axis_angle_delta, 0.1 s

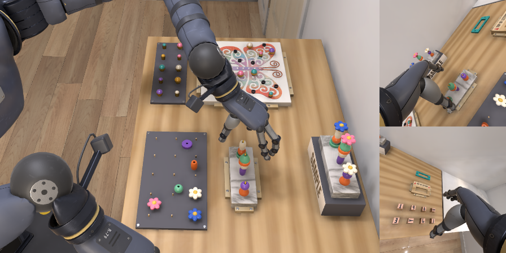R 588 -185 243, 0 0 -100, 100 0 0, 96, tips 15 -12 123, 21 106 124, 4 106 125, -13 107 122, -28 104 102. L 625 233 115, 3 0 -100, -100 2 -3, 96, tips 15 10 124, 23 -100 126, 6 -105 125, -10 -40 66, -21 -39 59. Camera 782 -426 890, -28 62 -73, 91 41 0

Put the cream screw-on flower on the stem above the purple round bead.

right position: 0.0 0.0 0.0
left position: -1.1 -1.4 0.1; rotation: -0.04 0.09 0.99 5.0; gripper: 7.6; thumb: 0.0 -1.3 0.1; index: 0.0 0.7 0.0; middle: 0.0 1.2 0.0; little: 0.0 0.0 0.0
